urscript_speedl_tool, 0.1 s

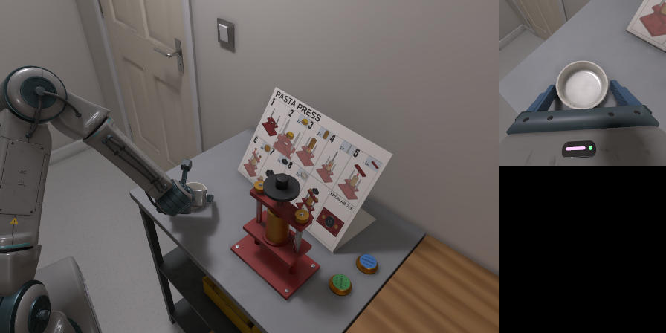R -161 758 749, 5 71 71, 100 0 -7, 105. Camera 1641, 1 65 76, 100 -2 0

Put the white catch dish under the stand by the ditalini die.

speedl(in_tool([0.000, 0.004, 0.003, -0.06, 0.00, -0.06]), a=5)
rq_move(78)
